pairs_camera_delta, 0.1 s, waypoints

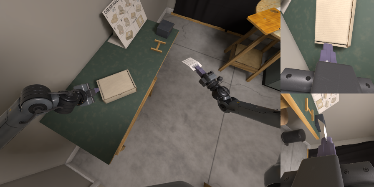R 375 -167 750, -48 -80 36, -2 -40 -91, 0. L -241 -18 617, 16 -24 96, 24 95 19, 0. Base. Head -8 68. Camera 766, 0 -37 -93

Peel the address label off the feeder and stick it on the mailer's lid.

R: position x=-84 y=+4 z=+8 rotation rx=-0.2 ry=+0.1 rz=+0.3 grip=-1 | L: position x=+0 y=+0 z=+1 | base forward=+0 left=+0 turn_left=+0.0 | head pan=+0.6 tilt=+0.0
